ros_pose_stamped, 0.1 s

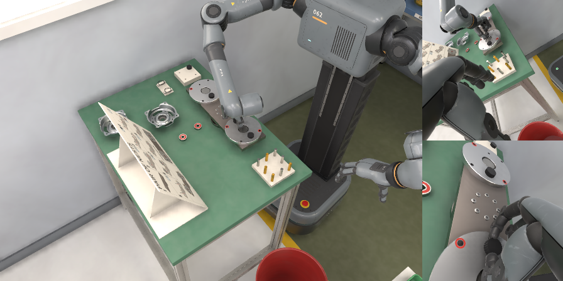R 418 -145 60, 0 0 -100, -51 -86 0, 9, tips 16 28 108, 25 62 110, 6 44 66, -13 41 58. L 449 380 242, 0 0 -100, 0 100 0, 96, tips 17 13 122, 29 -106 123, 6 -107 125, -18 -107 121. Base. Camera 1109 502 1124, -41 -47 -78, -74 67 -3
right_pose: {position: {x: 0.4180, y: -0.1447, z: 0.0596}, orientation: {x: -0.964, y: 0.267, z: 0.002, w: 0.001}}
right_gripper: {position: 0.0088}
right_thumb: {thumb_x: 0.0160, thumb_y: 0.0275, thumb_z: 0.1078}
right_index: {index_x: 0.0253, index_y: 0.0618, index_z: 0.1097}
right_middle: {middle_x: 0.0056, middle_y: 0.0438, middle_z: 0.0660}
right_ring: {ring_x: -0.0134, ring_y: 0.0410, ring_z: 0.0581}
left_pose: {position: {x: 0.4494, y: 0.3803, z: 0.2416}, orientation: {x: -0.002, y: 1.000, z: 0.000, w: 0.000}}
left_gripper: {position: 0.0960}
left_thumb: {thumb_x: 0.0169, thumb_y: 0.0127, thumb_z: 0.1220}
left_index: {index_x: 0.0291, index_y: -0.1060, index_z: 0.1235}
left_middle: {middle_x: 0.0056, middle_y: -0.1069, middle_z: 0.1246}
left_ring: {ring_x: -0.0180, ring_y: -0.1070, ring_z: 0.1210}
base: {forward: 0.0000, left: 0.0000, turn_left: 0.000}

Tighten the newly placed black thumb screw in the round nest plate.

right_pose: {position: {x: 0.4182, y: -0.1426, z: 0.0595}, orientation: {x: -0.873, y: 0.487, z: 0.002, w: 0.002}}
right_gripper: {position: 0.0000}
right_thumb: {thumb_x: 0.0178, thumb_y: 0.0331, thumb_z: 0.1055}
right_index: {index_x: 0.0243, index_y: 0.0532, index_z: 0.1059}
right_middle: {middle_x: 0.0056, middle_y: 0.0448, middle_z: 0.0642}
right_ring: {ring_x: -0.0133, ring_y: 0.0419, ring_z: 0.0564}
left_pose: {position: {x: 0.4492, y: 0.3803, z: 0.2416}, orientation: {x: -0.002, y: 1.000, z: 0.000, w: 0.000}}
base: {forward: -0.0002, left: 0.0000, turn_left: 0.000}
